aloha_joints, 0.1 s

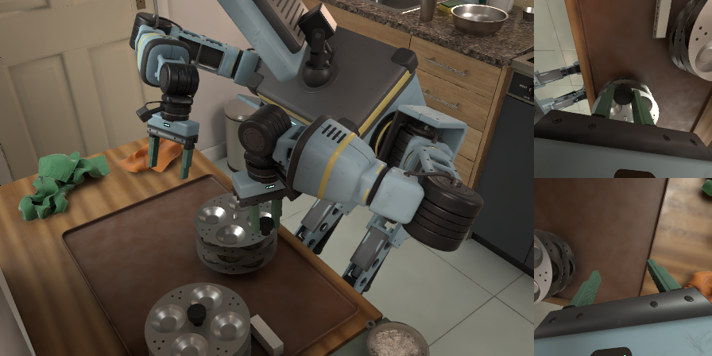R joints 151 43 -98 123 -85 79 59, 475 -142 125, 32 11 -94, 35 -94 1, 82. L joints 145 43 -86 111 -68 101 143, 449 184 158, 0 0 -100, 95 -30 0, 30. Torso joints 307. Base. Camera 911 746 796, -52 -62 -59, -77 64 0
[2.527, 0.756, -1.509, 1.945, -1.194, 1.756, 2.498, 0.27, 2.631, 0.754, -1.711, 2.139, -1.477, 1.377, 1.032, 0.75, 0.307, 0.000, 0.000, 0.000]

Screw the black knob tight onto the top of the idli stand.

[2.530, 0.611, -1.500, 1.892, -1.183, 1.731, 2.605, 0.00, 2.631, 0.755, -1.711, 2.140, -1.477, 1.377, 1.032, 0.75, 0.307, 0.000, 0.000, 0.000]
